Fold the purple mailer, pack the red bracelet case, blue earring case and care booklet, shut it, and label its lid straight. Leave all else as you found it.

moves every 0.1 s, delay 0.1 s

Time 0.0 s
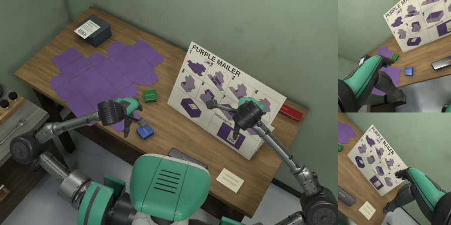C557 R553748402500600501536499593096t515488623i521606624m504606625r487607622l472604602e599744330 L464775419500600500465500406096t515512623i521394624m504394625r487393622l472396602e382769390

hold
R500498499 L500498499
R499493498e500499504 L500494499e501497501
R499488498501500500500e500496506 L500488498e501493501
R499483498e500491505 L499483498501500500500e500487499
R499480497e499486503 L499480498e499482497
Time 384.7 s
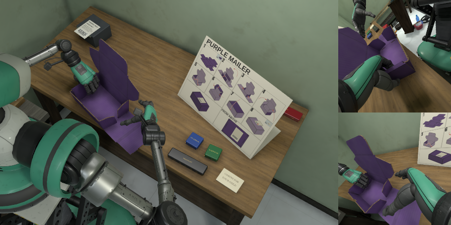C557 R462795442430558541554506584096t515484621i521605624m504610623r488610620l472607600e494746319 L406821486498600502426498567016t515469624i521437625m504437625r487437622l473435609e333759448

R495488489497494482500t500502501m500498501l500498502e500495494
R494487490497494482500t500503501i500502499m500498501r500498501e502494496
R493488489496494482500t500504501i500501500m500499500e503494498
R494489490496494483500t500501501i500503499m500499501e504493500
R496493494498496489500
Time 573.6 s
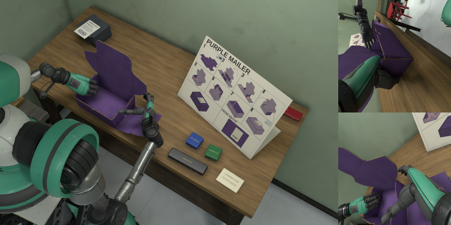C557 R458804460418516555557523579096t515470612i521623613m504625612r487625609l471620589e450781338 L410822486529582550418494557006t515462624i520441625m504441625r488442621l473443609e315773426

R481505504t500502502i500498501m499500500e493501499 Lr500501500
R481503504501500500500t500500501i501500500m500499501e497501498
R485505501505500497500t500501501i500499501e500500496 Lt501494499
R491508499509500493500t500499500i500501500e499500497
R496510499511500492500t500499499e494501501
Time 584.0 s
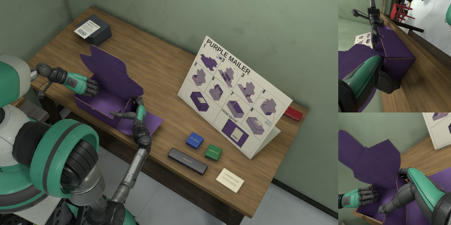C557 R450810461420516558559502581096t528485621i522612622m504610623r488609620l472603603e449781336 L409819486532582548418499557035t515475623i521425625m504423625r488426622l473423609e313772425

L500501500498500501500t500499500i500502500
L500500501498500501500t500502500i499500500
L500500501498500501500t500498500i500502500
Lt500501500i501500500
L500501500499500501500t500498500i500502500
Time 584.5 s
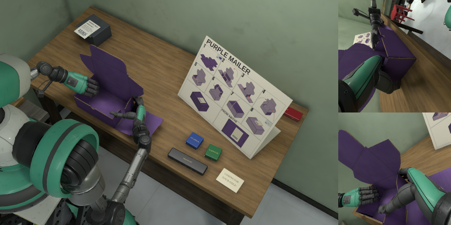C557 R450810461420516558559502581096t528485621i522612622m504610623r488609620l472603603e449781336 L409820486531583546418499557035t515474623i521425625m504423625r488426622l473423609e314772426

L500501500499500501500t500502500i499500500
L500501501498500501500t500499500i500502500
L501501501498500501500t500502500i500499500
L501501500499500501500t500498500i500501500
L500501500499500501500t500497500i500502500
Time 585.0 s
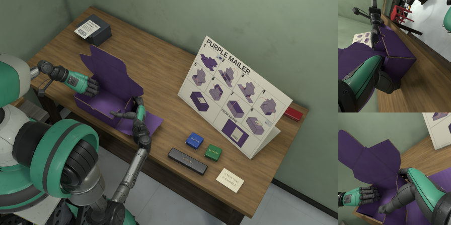C557 R450810461420516558559502581096t528485621i522612622m504610623r488609620l472603603e449781336 L409820486530585543418499557036t515475623i521425625m504423625r488426622l473423609e315772427

Lt501492498i500507499m500506499r500502500l500502500
Li500507499r500506500l500506500
Lt500494499i500506499m500506500r500506500l500507500
Li500505500r500505500
Lt500497500m500503500r500503500l500503500
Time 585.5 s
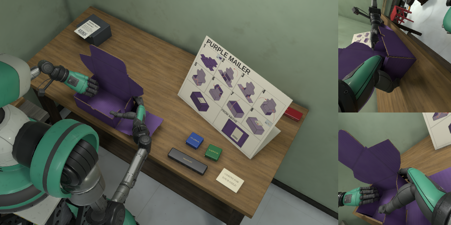C557 R450810461420516558559502581096t528485621i522612622m504610623r488609620l472603603e449781336 L409820486529586543418499557021t516466622i521431624m504430625r488432622l473429609e315772427

Lt500497500i500505500m500503500r500503500l500503500
Lt500496500i500505499m500503500r500503500l500504500
Li500505499m500503500r500503500l500504500
Lt500495499i500505499m500503500r500503500l500503500
Lm500503499r500503500l500503500
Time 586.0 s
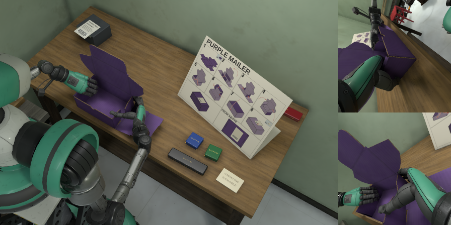C557 R450810461420516558559502581096t528485621i522612622m504610623r488609620l472603603e449781336 L409820486529586543418499557013t516464622i521436624m504435625r488436622l473435609e315772427

Lt500494498m500503499r500503500
Li500503500l500502500
hold
Lt501494498m500501500r500501500l500501500
Li500502499m500502500r500502500l500501500
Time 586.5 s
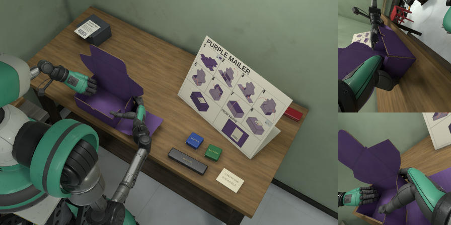C557 R450810461420516558559502581096t528485621i522612622m504610623r488609620l472603603e449781336 L409820486529586543418499557008t516462622i521439625m504438624r488440622l473438609e315772427

Lt501488496i500505498m500503500
Lt501487496
Lm500502500l499501500
Lt501487495i500505499m500503499r500503499l499502500
hold
Lt502487495i500506499l500502500
Lt502486495m500503499
hold
Lt502485494i499506498m500504499l500501500
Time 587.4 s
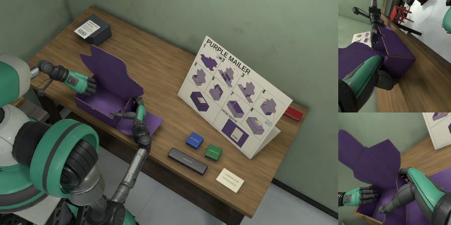C557 R450810461420516558559502581096t528485621i522612622m504610623r488609620l472603603e449781336 L409820486529586543418499557005t516461622i521441625m504441624r487441622l472442610e315772427

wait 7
L501503499501500499500
L501506499502500499500
L501507499502500499500
L501509499502500499500
L501510499501500499500i500505499
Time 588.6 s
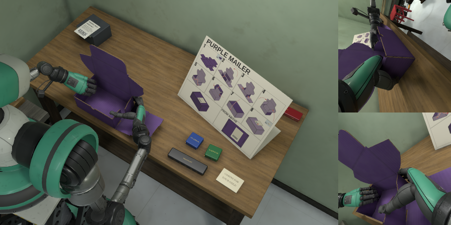C557 R450810461420516558559502581096t528485621i522612621m504610623r488609620l472603603e449781336 L409821486531584546418499557004t515461622i520442624m504441624r487441622l472442610e315772426

L501511500501500499500t503485495
L501513500
L501513499501500500500t502486495i500508497l501501499
hold
L500512500
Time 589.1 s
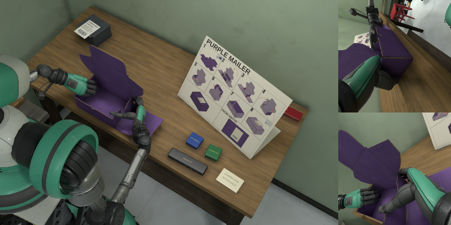C557 R450810461420516558559502581096t528485621i522612621m504610623r488609620l472603603e449781336 L409822486532582548418499557004t514461623i521442624m504442624r487442622l472442609e314773425

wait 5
Lt503489496i500505498m500502499
Lt503491498i500504499m500501500
Lt501495499i500502500r500501500
Lt500499500i500501500m501500500r500499500
L500511500t500500499i500499500m500499500l500499500
Lt500501500i500498500m500498500r500498500l500498500
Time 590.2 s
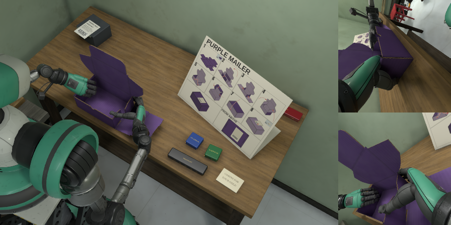C557 R450810461420516558559502581096t528485621i522612622m504610623r488609620l472603603e449781336 L409822485532582547418499557007t513464623i521442625m504442624r487442621l473442609e314773425

Lt500500499
hold
Lt501502500i500497500m500497500r500497500l500497500
Lt501502500l500497500
hold
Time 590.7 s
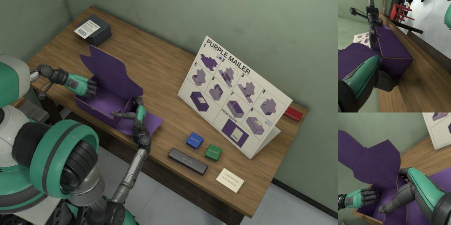C557 R450810461420516558559502581096t528485621i522612622m504610623r488609620l472603603e449781336 L409822485532583546418499557012t513466623i521439625m504438624r487439622l472439609e314773425

Lt500502500i500499500m500499500r500496500l500496500
Lt501503501i500498500m500498501l500495500
Lt501504501
hold
Li500499501
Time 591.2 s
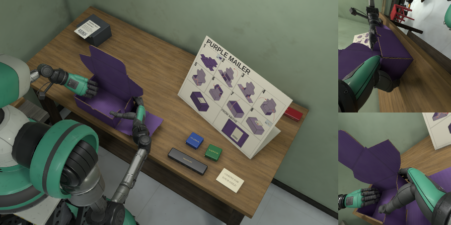C557 R450810461420516558559502581096t528485621i522612622m504610623r488609620l472603603e449781336 L409822485532583546418500557019t515470624i521436625m504436625r487434622l472433609e314773425

L499508501t500502500m500499500l500499500
L499505501501500500500i500499500
L499502501t500501501m500499500
L500499502501500500500
L500496502500500500500i500499500m500499500r500499500l500499500
L500493501t501500500
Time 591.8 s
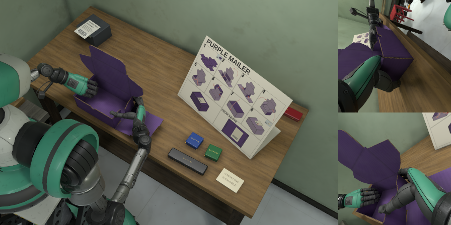C557 R450810461420516558559502581096t528485621i522611622m504610623r488609620l472603603e449781336 L409822485531584545418499557023t514472625i521434625m504434625r487434622l472432609e314772426

L500494501500500500500
L500497500
hold
hold
hold
L500499497493500505500t500503500i500497500m500497500r500497500l500497500
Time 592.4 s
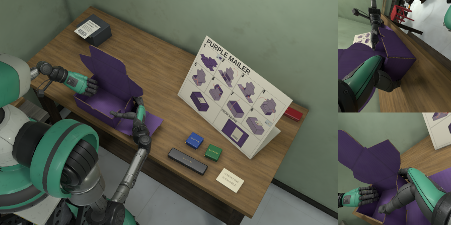C557 R450810461420516558559502581096t528485621i522611622m504610623r488609620l472603603e449781336 L409820485531584545418499557023t515472624i521434625m504434625r487433622l472431609e314772426

L499498494487500509500
L500498493485500510500t500505500i500495500m500496500r500496500l500495500
L500499493485500510500t500503500i500498500m500498500r500498500l500498500
Rt487498500 L501498494487500509500t500505500i500495500m500495500r500495500l500495500
L502499496490501507500t500502500i500498500m500498500r500498500l500498500
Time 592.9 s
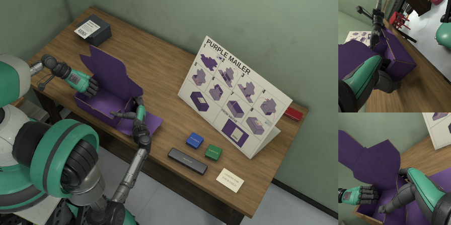C557 R450810461420516558559502581096t528485621i522611622m504610623r488609620l472603603e449781336 L408819482518594527418499557032t515477624i521429625m504430625r487429622l472427609e319770432

L502500499492501506500t500506500i500495500m500495500r500495500l500495500
L503501500492501505500t500502500i500498500m500498500r500498500l500498500
L503501500493501504500t500506500i500494500m500494500r500494500l501495500
L503501500494501504500t500502500i500498500m500498500r500498500l500498500
L503501500494501504500t500506500i500494500m500494500r500494500l501496500
